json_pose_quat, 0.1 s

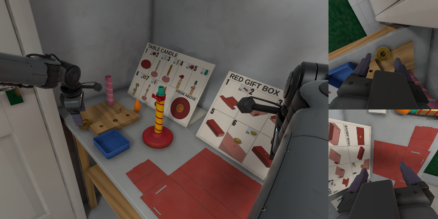R 426 -200 237, 33 4 -94, -89 -32 -33, 94. L 258 448 69, 14 18 -97, 52 83 23, 68. Base. Camera 33 -230 540, 61 58 -54, 72 -69 7
{"right": {"position": [0.426, -0.200, 0.237], "rotation": [0.115, -0.802, 0.573, -0.124], "gripper": 0.094}, "left": {"position": [0.258, 0.448, 0.069], "rotation": [0.045, 0.275, 0.955, 0.105], "gripper": 0.068}, "base": [0.000, 0.000, 0.000]}

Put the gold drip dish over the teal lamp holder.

{"right": {"position": [0.426, -0.199, 0.237]}, "left": {"position": [0.259, 0.449, 0.058], "rotation": [0.047, 0.329, 0.934, 0.127]}}
